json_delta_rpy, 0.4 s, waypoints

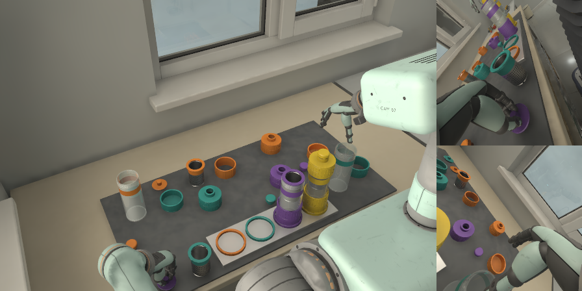R 444 -232 200, 0 0 -100, 98 19 0, 81, tips 13 -8 104, 18 85 105, 4 86 106. L 344 329 31, 0 0 -100, -52 86 0, 7, tips 13 -28 105, 18 -48 106, 3 -47 105. Base. Camera -180 427 886, 69 -33 -65, -45 -89 -3

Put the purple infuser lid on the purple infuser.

{"right": {"position": {"x": 0.1, "y": 0.1, "z": 0.0}, "rotation": {"roll": 0.1, "pitch": 0.0, "yaw": 0.0}, "thumb": {"thumb_x": 0.0, "thumb_y": -0.2, "thumb_z": 0.6}, "index": {"index_x": 0.0, "index_y": 0.9, "index_z": 0.0}, "middle": {"middle_x": 0.0, "middle_y": 0.2, "middle_z": 0.0}}, "left": {"position": {"x": 1.3, "y": -2.2, "z": 42.6}, "grip": 0.00, "thumb": {"thumb_x": 1.1, "thumb_y": -7.8, "thumb_z": -1.8}, "index": {"index_x": 0.0, "index_y": 6.0, "index_z": -2.0}, "middle": {"middle_x": 0.1, "middle_y": 1.5, "middle_z": -0.7}}, "base": {"forward": 0.1, "left": 0.1, "turn_left": 0.0}}
